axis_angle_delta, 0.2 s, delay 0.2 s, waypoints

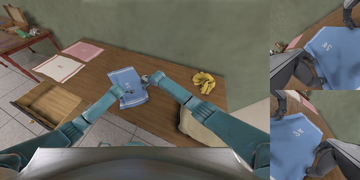R 565 -77 825, 0 0 -100, 93 36 0, 52, tips 15 14 124, 21 80 125, 4 80 125. L 490 115 825, 1 0 -100, -93 -36 -1, 52, tips 15 -13 125, 21 -80 125, 4 -81 125. Base. Head 0 55. Camera 124 0 1400, 57 0 -82, 0 -100 0

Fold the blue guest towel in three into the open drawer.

right position: 0.0 0.0 -0.2; rotation: 0.06 -0.99 0.11 0.1; gripper: 5.1; thumb: 0.0 -0.1 0.0; index: 0.0 0.0 -0.1; middle: 0.0 0.0 0.0
left position: 0.0 0.0 -0.2; rotation: -0.63 -0.60 -0.50 0.2; gripper: 5.3; thumb: 0.0 0.0 0.0; middle: 0.0 0.0 0.1
base: 0.0 0.0 0.0
head: 0.0 -0.2
